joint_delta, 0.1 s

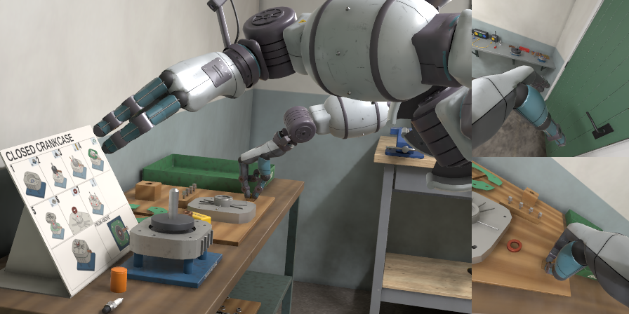R joints 113 98 -102 117 54 -44 48, 581 -583 897, 5 -1 -100, 98 -21 5, 0, tips 21 45 152, 26 67 155, 9 54 86. L joints 79 114 -41 138 50 -79 153, 531 590 1237, 79 5 -61, 9 -100 3, 119, tips 21 14 152, 30 -130 154, 6 -130 154. Torso joints 435. Base. Camera 157 1553 1380, 22 -96 -17, -97 -23 7

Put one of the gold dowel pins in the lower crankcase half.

R500500500501500499500501t502512496i502483494m500500497 Lt500500500i500500500m500500500 B500500500
